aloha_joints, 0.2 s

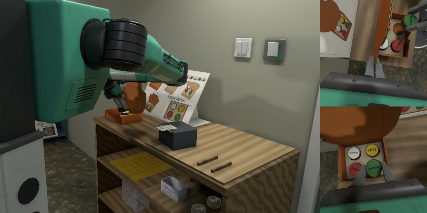R joints 75 4 -92 90 -134 99 112, 598 61 887, 46 -23 -86, -45 -89 0, 42. L joints 69 14 -53 45 -102 99 -94, 751 136 906, -21 -35 -91, -87 49 1, 2. Torso joints 638. Base. Camera -553 -598 1216, 90 35 -24, 37 -93 3
[1.212, 0.250, -0.931, 0.789, -1.782, 1.722, -1.640, 0.02, 1.307, 0.075, -1.608, 1.575, -2.341, 1.727, 1.954, 0.38, 0.638, 0.000, 0.000, 0.000]

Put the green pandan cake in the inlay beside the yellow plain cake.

[1.212, 0.249, -0.931, 0.788, -1.781, 1.723, -1.642, 0.04, 1.297, 0.065, -1.616, 1.546, -2.354, 1.704, 1.946, 0.37, 0.638, 0.000, 0.000, 0.000]
